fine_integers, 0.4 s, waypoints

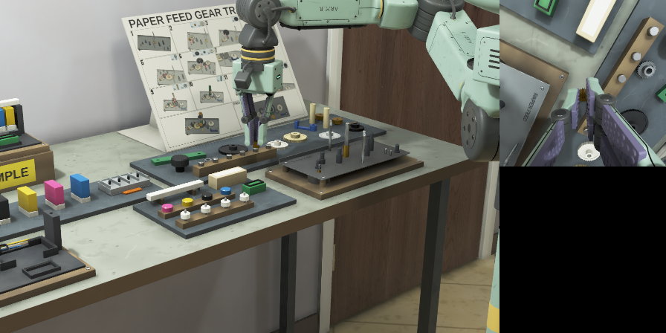R 661 156 79, 0 0 -100, 89 45 0, 7. Base. Camera -505 1156 570, 72 -61 -34, -64 -77 1
66069,15563,7927,-16408,-26784,-3,738,0,0,0

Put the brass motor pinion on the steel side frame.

57686,12583,8225,-9880,-29763,50,0,-27,-10,0
